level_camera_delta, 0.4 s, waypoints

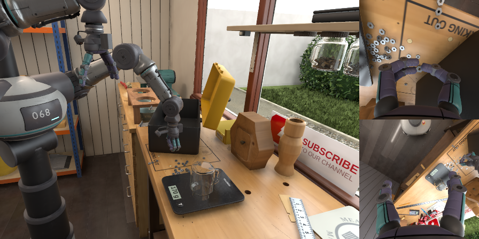R -183 104 510, 0 100 0, 46 0 89, 83, tips 0 -50 96, 8 49 97, -8 49 97. L -15 408 722, 0 100 0, -48 0 88, 4, tips 0 8 84, 8 -6 84, -8 -8 85. Camera 462, 1 37 93, 100 -3 0

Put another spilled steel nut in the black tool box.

R500500500 L503422543500500500498t500499499i500499501m500501500
